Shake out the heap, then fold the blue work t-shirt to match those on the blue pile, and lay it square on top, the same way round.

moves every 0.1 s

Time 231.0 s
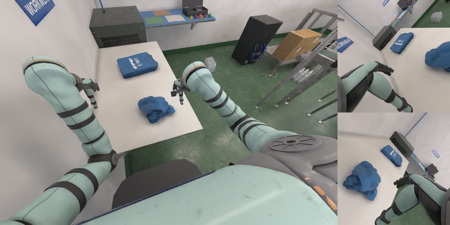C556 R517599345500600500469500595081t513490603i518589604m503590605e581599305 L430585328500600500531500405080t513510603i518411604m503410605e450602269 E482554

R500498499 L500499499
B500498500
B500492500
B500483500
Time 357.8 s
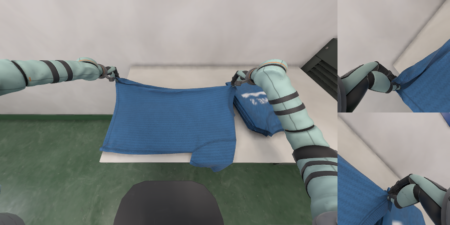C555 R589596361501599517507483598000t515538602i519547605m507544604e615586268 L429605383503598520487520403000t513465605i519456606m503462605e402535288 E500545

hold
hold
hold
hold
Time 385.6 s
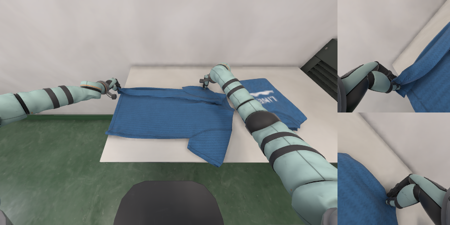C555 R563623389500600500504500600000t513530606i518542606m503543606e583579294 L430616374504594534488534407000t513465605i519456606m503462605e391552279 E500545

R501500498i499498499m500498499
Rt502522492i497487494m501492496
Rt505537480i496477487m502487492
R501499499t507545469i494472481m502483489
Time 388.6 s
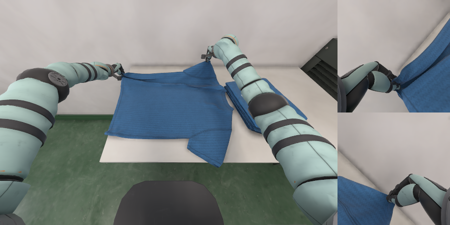C555 R561588407501595530504470595000t511536604i517534602m503542606e580565300 L430612404505593537488537408000t513464605i519456606m503462605e427546301 E500545

hold
hold
L500498496
hold
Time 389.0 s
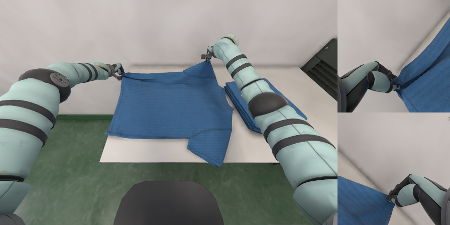C555 R561588407501595531504469595000t511536604i517534602m503542606e580565300 L430612405505593537488537408000t513464605i519456606m503462605e428547301 E500545

hold
hold
hold
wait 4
R501493494 L500493495
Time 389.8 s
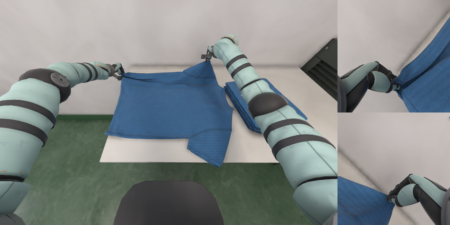C555 R561588407501595531504469595000t511536604i517534602m503542606e580565300 L430612405504593537488537408000t513464605i519456606m503462605e428547301 E500545

R502487490 L499488494e491492498
R504482486501500500500 L499483492e486488496
R504481482 L499483490
R502486479 L499489488501500499500
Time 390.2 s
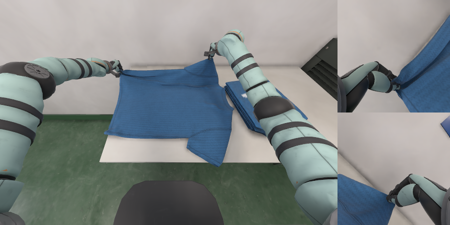C555 R562581401501595532504468595000t511536604i517534602m503542606e586567298 L429606403504593537488537408000t513464605i519456606m503462605e421541299 E500545

R501495477500500500500 L500496487
R500500476501500499500 L502501486501501499500
R499503475e515514488 L501500486502501499500e474519487
R500505473 L500498486503500499500
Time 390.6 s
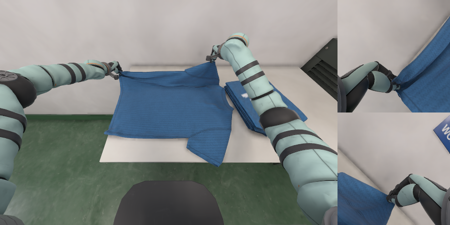C555 R563581391502594533504467594000t511536604i517534602m503542606e593574293 L429605399505592539488539409000t513464605i519457606m503462605e409545294 E500545

R500506472501500501500 L499498485503500500500
R500507473 L500498486503500500500i495530481
R500508475501500500500 L501499488503500499500
R499510476 L501501490
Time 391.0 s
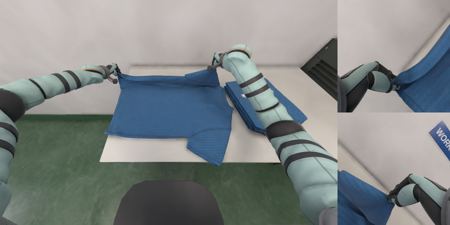C555 R563585380502594535504465594000t511536604i517534602m503543606e599582286 L429605394506590543489543411000t513464605i519457606m503462605e400551288 E500545

R499511477501500500500 L500502491502500500500
R500513478 L500503491503500500500
R500515479501500500500 L500504491502500499500
R499516479502500500500 L501505492502500499500
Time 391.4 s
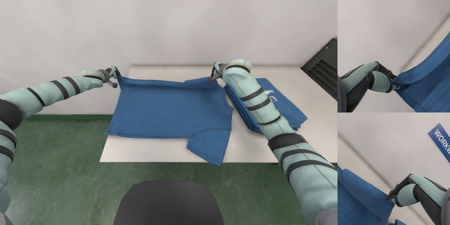C555 R562591371502593537504463593000t511536604i517534602m503543606e602588279 L429607390506589546489546412000t513464605i519457606m503462605e397556284 E500545

R499518480502500500500 L500505493502500500500
R499519481502500500500 L500506493502500500500
R499519482502500500500 L500506493502500500500
R499519484 L501507493502500500500
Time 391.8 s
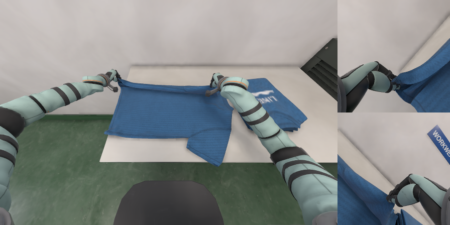C555 R562598364502592540504460592000t511536604i517534602m503543606e605595270 L429610388506588548489548413000t513464605i519457606m503462605e395561281 E500545

R499519485501500500500 L500506494502500499500
R499520486502500500500e505508484 L500506495502500499500
R500521487 L501507495502500500500
R500522488501500500500 L501507494502500500500
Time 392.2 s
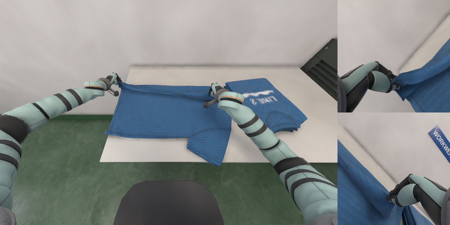C555 R561609357502591542504458591000t511536604i517534602m503543606e607600263 L429614386507586550489551415000t513464605i519457606m503462605e395566279 E500545

R499521490502500500500 L500507495502500500500
R499517492 L500506496502500500500
R500513494 L500504497
R500506497
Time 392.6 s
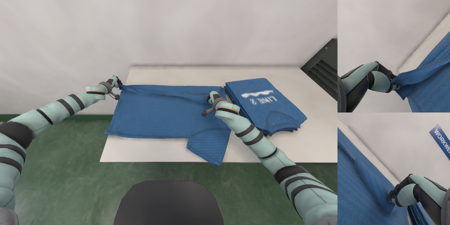C555 R561617354502590544504456590000t511536604i517534602m503543606e606603257 L429617385507585552489553416000t513464605i519457606m503462605e395571277 E500545

hold
R500499499
hold
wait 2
R500498500
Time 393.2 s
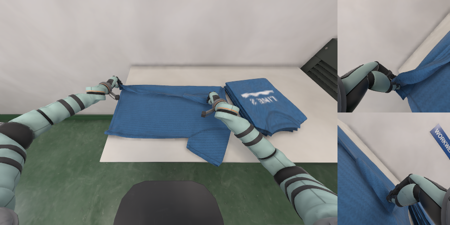C555 R561618354502590544504456590000t511536604i517534602m503543606e606603257 L429617385507585552489553416000t513464605i519457606m503462605e395571277 E500545

hold
R501498500
hold
hold
hold
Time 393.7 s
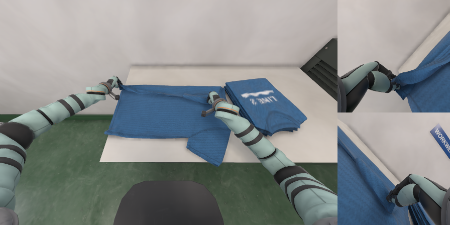C555 R561618354502590544504456590000t511536604i517534602m503543606e606603257 L429617385507585552489553416000t513464605i519457606m503462605e395571277 E500545

R500494502 L500496502
R500489507 L501493505499500500500
R501485512499500500500 L501490508497500500500
R501482515498500500500 L500489511497500501500
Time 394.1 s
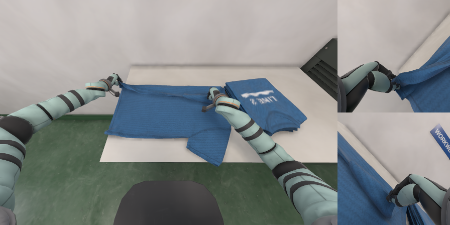C555 R561614358502590543504457590000t511536604i517534602m503543606e606602261 L430615387507586551489551415000t513464605i519457606m503462605e396567280 E500545

R501482516497500500500 L500489512497500501500
R501482516 L501490511496500500500
R501483517498500500500 L500492511496500501500
R501484518498500500500e496485521 L500493511497500501500
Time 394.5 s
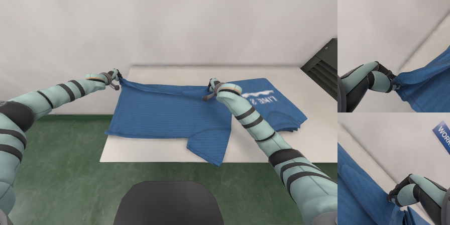C555 R561606366502592539504461592000t511536604i517534602m503543606e603597269 L429612393506589545488546412000t513464605i519457606m503462605e400560286 E500545

R501484520498500501500 L500496512497500500500
R501485522498500500500 L500497513498500500500
R501486524498500500500t508537473 L500499514499499501500
R500486526498500500500 L501502514498499501500
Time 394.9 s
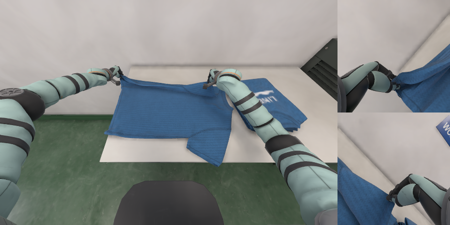C555 R562601375502593536504464593000t511538603i517534602m503543607e601590279 L429612399506590543489543411000t513464605i519456606m503462605e408555293 E500545

R500487526498500500500 L501503512
R501488524498500500500 L500501511
R501490519498500500500 L499501508499500500500
R500493512 L501498505
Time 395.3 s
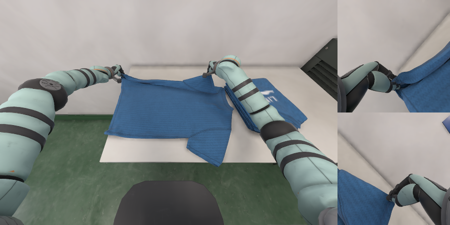C555 R562597387501595532504468595000t511538603i517534602m503543607e595583287 L429614405506591541488541410000t513464605i519456606m503462605e422552299 E500545

R500498501500500500500
R500502491500500500500 L500499493501499501500
R500507482 L500503488
R499512476 L500501486501500500500
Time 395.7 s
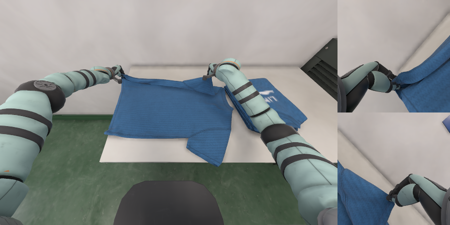C555 R562600382502595532504468595000t511538603i517534602m503543607e596585285 L429615404505591541489542410000t513464605i519456606m503462605e420553299 E500545

R499515475 L501499485
R499515475 L501496486502501500500
R500515477e508511486 L500497487
R500515481e507508487 L500499487502500500500
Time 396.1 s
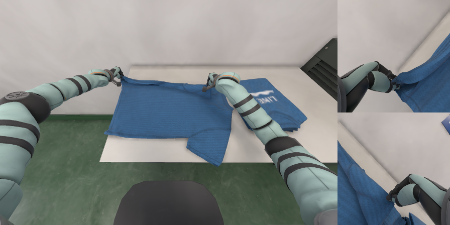C555 R561607372502595532504468595000t511538603i517534602m503543607e601591277 L429614399505590543488544411000t513464605i519456606m503462605e409558293 E500545

R500516483 L501502488502500499500
R499516483 L501504488502500499500
R499517483 L500506487
R500517484 L500507487502500500500
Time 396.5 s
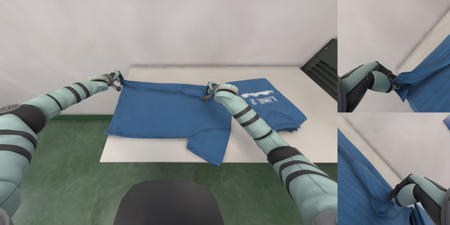C555 R561614366501595532504468595000t511538603i517534602m503543607e603596271 L429616395505589545489546412000t513464605i519456606m503462605e404564287 E500545

R500514488 L501506489
R500510491 L501504491
R500505495
hold
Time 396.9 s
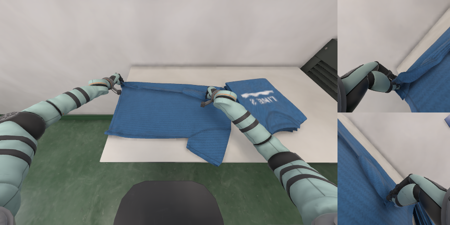C555 R561619363501595532504468595000t511538603i517534602m503543607e603599267 L429619392506588547489547412000t513464605i519456606m503462605e401569284 E500545

R500499499
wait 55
Ri496479484 Lt507459471m502515490
Rt506528482i498487491m502488492 Lt505469481i496521488m501507494
Rt503504497i500506501m501504498 Lt501495495i498501497m500490500
Rt502482502i501524503m501516499 Lt500516500i499485499m500480500
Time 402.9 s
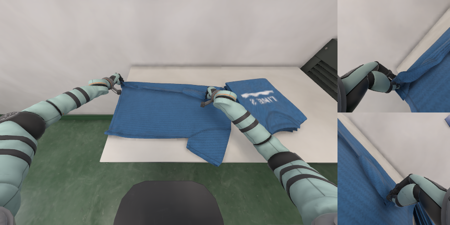C555 R561619363501595532504468595000t510540602i517536603m501545606e603599267 L429619392506588547489547412000t513463604i519455606m503459605e402569284 E500545

Rt503475502i501524502m502517499 Lt500521500i499483499
Rt504474502m502515499 Lt500524501i499483500m501482500
Rt501488500i500509500m501506499 Lt500511500i499492500m500492500
Rt500498500m500501500 Lt500503500i500499500
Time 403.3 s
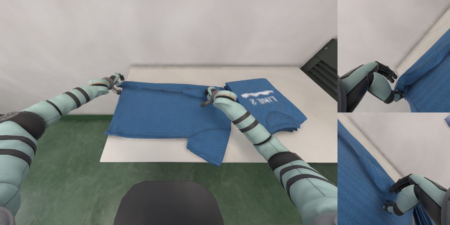C555 R561619363501595532504468595032t513517604i518559605m504562605e603599267 L429619392506588547489547412032t513483604i518438605m504439605e402569284 E500545

hold
Lt500498500m500501500
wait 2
R500492498 L493497498
R501485496 L486494497
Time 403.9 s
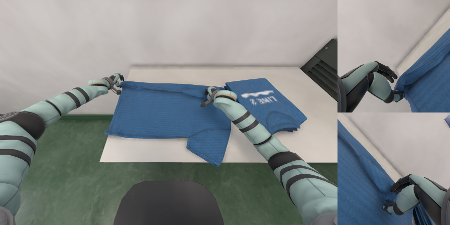C555 R561618362502595532504468595032t513517604i518561605m503562605e603599267 L428619392506588547489547412032t513483604i518438605m503438605e401568284 E500545

R500478493 L483490495
R501472491499500500500 L484487493499500500500
R502471489496500500500 L491485491496500500500
R503472488494500500500e505489510 L498483488493500500500
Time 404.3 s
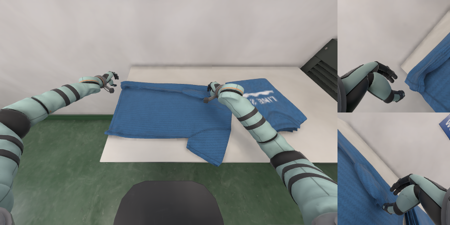C555 R561608359501596529504471596032t513517604i518561605m503562605e605597269 L422614390506589544489545411032t513483604i518438605m503438605e397561283 E500545

R504473487493500500500 L500481484492500501500
R504473485493500501500 L501479479492500501500
R505473483493500501500 L501477474491501501500
R506475482494500500500 L500476471491501501500
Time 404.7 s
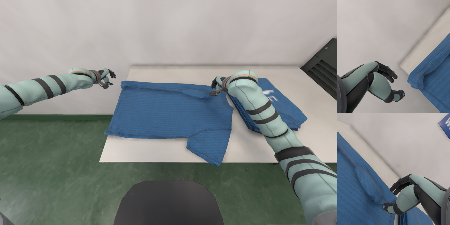C555 R563598353500598521504479598032t513517604i518561605m503562605e607592272 L422607382504594535488535407031t513483604i518438605m503438605e391547279 E500545

R505480484495500500500 L501479475493500501500
R504486488496500500500 L502485480495500500500
R503492494497500500500 L501492489497500500500
hold
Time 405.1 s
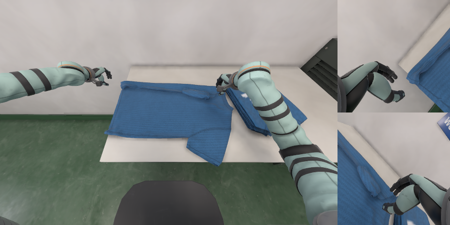C555 R565590347500599514504486599032t513517604i518561605m503562605e609589273 L422599373504596527488527404031t513483604i518438605m503438605e387539275 E500545

L501499499
hold
L501498498
hold
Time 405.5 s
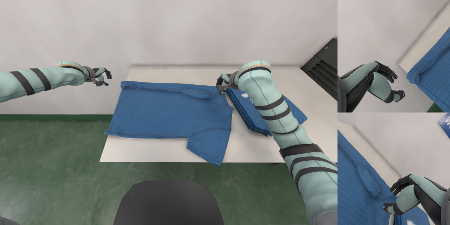C555 R565590347500599514504486599032t513517604i518561605m503562605e609588273 L422599373504596526488526404031t513483604i518438605m503438605e387539275 E500545

L501498498
R500499498 L501498499
L501498499
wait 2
R500502505499501500500 L505501500501500500500t500499500i500502500m500502500
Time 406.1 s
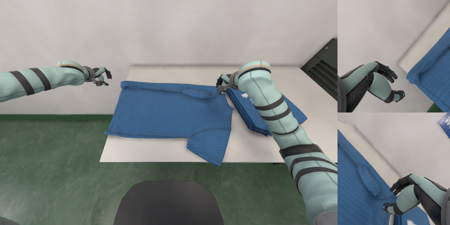C555 R565590347500599514504486599032t513517604i518561605m503562605e609588273 L422599373504596526488526404031t513483604i518438605m503438605e387539275 E500545

R499506511498502500500 L510505501503499500500t500496500
R498511517497503500500 L514509503505499500500t501484496i499510498m500506498
R497514522497503501500 L517512505506498499500t500497500i500502500m500502500
R497516523496504501500 L517513506506498499500t500503501i500498501m500499500
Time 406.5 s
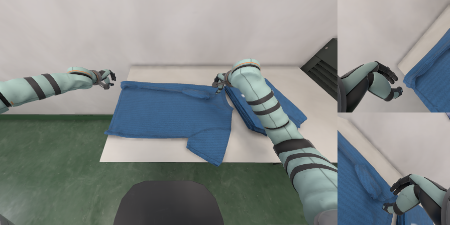C555 R564595355500600509508491599032t513517604i518561605m503562605e605588277 L428603375504595532490532406017t513473602i517445604m503443604e389546277 E500545

R497517523496504500500 L515513506506498499500t499508502
R497517522497503500500 L514514506507498499500
R498518521498503500500 L512514507507498500500
R498518521498503501500 L510515508506499500500
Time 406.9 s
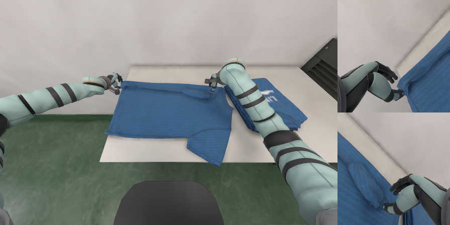C555 R563604365501600503513497599032t513517604i518561605m503562605e598587282 L434610378503591541493541409028t513481604i518440606m503440605e392557279 E500545

R498518520498503501500 L508516509505500500500
R498515516 L505513508504500500500
R499511511500501500500 L504508505503500499500
R500505505 L502503502
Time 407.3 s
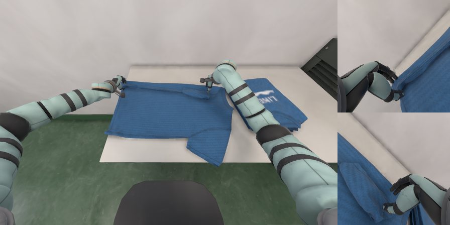C555 R562611372500600500516500599032t513517604i518561605m503562605e593586286 L436616382504589546493546412028t513481604i518440606m503440605e396565280 E500545

hold
hold
hold
hold
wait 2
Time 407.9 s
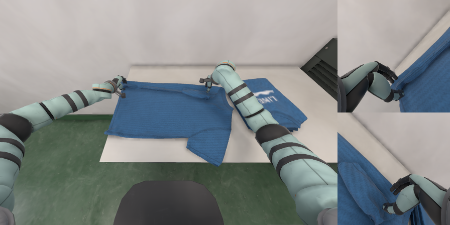C555 R562612373500600500516500599032t513517604i518561605m503562605e593586286 L436617383504588546493547412028t513481604i518440606m503440605e396566281 E500545

L500499499
hold
hold
hold
R500501499 L501501500
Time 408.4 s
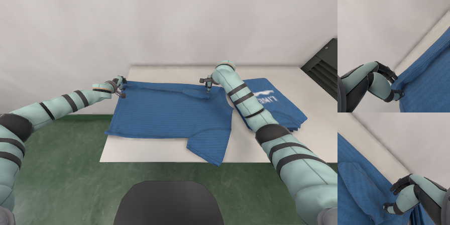C555 R562612373500600500516500599032t513517604i518561605m503562605e593586286 L436617383504588546493547412028t513481604i518440606m503440605e396566281 E500545

R500504499 L501505502
R499507500 L500507504
R499510501 L500507506
R499511500 L501504508
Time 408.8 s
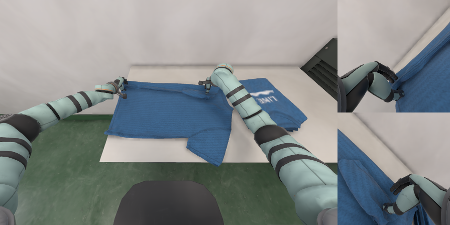C555 R561616373500600500516500599032t513517604i518561605m503562605e592587285 L437621385504589546493546412028t513481604i518440606m503440605e399568282 E500545

R499510500 L500501509
R500508500 L500499508
R500505500 L501498506
L501498503
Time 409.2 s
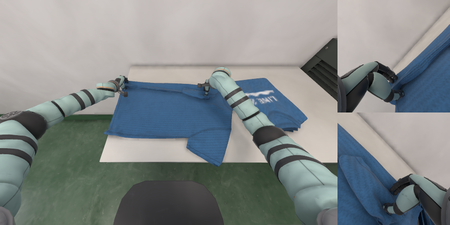C555 R561620374500600500516500599032t513517604i518561605m503562605e591589285 L436621389504589546493547412028t513481604i518440606m503440605e402569285 E500545

R500499499
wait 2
Rt500506500i500496500m500495500 Lt500494500i500506500m500504500
hold
Rm500495500 Li500507500m500504500
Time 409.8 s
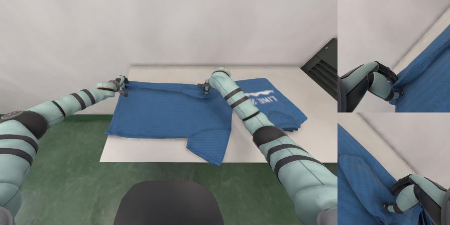C555 R561620374500600500516500599025t513521605i518558605m503558605e591589285 L436621389504588546493547412021t513477605i518444606m503443605e403569285 E500545

Rt500505500i500496500m500495500 Lt500496500i500507499m500504500
Rm500495500 Lt500496500i500506499m500504500
Rt500504500i500496500m500495500 Lt500496500i500506500m500504500
Rt500504500i500496500m500495500 L500498499t500496500m500505500
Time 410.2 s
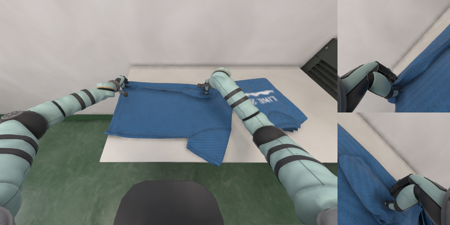C555 R561620374500600500516500599016t513525605i518554605m503553605e591589285 L436621389504588546493547412010t513473605i518452605m503448605e403569285 E500545

Rt499504500i500496500m500495500 Lt500496500i500505500
Rt499505500i500496500m500495500 Lt500495500i500506500m500505500
Rt500505500i500496500m500495500 Lt500495500i500506499m500505500
Rt500505500i500496500m500495500 Lt500495500i500506499m500505500
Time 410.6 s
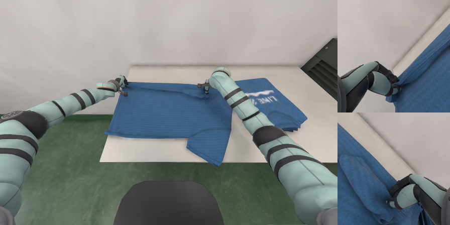C555 R561620374500600500516500599006t513530605i518550605m503547605e591589285 L436621389504588546493547412002t513470605i518456606m503453605e403569285 E500545

Rt500505500i500495500m500495500 Lt500493499i500506498m500505500
Rt500506500i500495500m500494500 Lt500497499m500506499
Rt500507499i499495500m500494499 Li499502499m500507499
Rt500508499i499494499m500494499 Lt500493498i499503499m500504499
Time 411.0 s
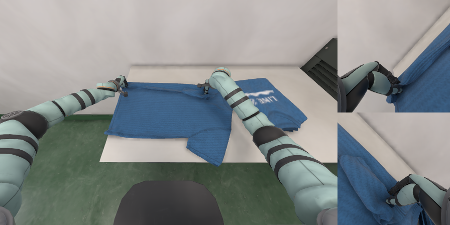C555 R561620374500600500516500599000t513532606i518547606m503543607e591589285 L436621389504588546493547412001t512472606i518460605m503456606e403569285 E500545

Rt500504498i500492498 Lt502475492i498512495m501507496
Rt500504498m501496498 Lt505461480i497522487m502511492
Rt501515495i499492497m501493496 Lt508452468i495529480m502516489
Rt503533486i497484492m502488493
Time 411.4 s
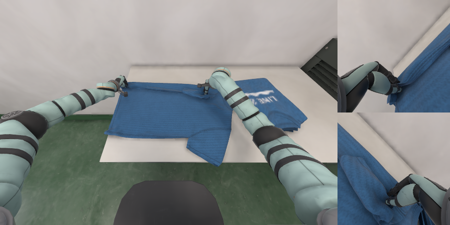C555 R561620374500600500516500599000t513530606i519543606m503542607e591589285 L436621389504588546493547412000t512470606i518460605m501458605e403569285 E500545

Rt506546473i496475484m502483489 Lm503514491
Rt507547469i496471482m503483489 Lt507454469
hold
hold
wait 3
